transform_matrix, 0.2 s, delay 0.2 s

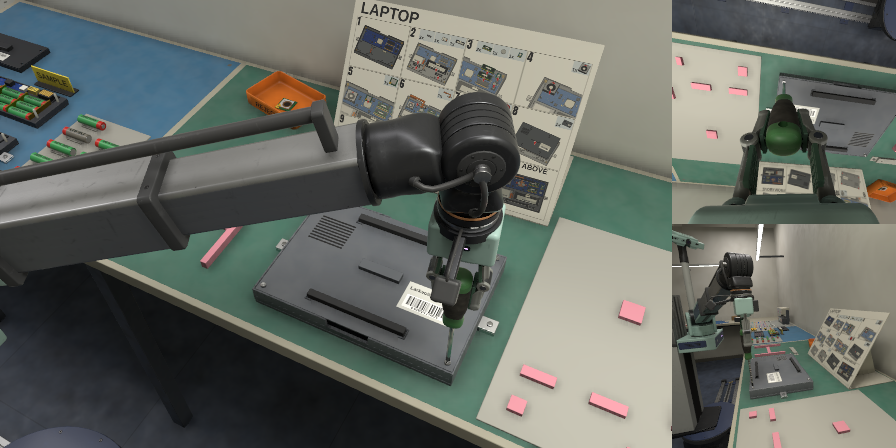R 386 -736 204, 0 0 -100, -17 99 0, 31. Base. Camera -59 -847 820, 58 35 -74, 46 -88 -6
matrix: -0.985 -0.172 0.000 0.386 -0.172 0.985 -0.003 -0.736 0.001 -0.002 -1.000 0.204; gripper: 0.031
base: 0.000 0.000 0.000

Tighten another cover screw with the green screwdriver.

matrix: -0.251 -0.968 0.001 0.389 -0.968 0.251 -0.001 -0.739 0.000 -0.001 -1.000 0.204; gripper: 0.022
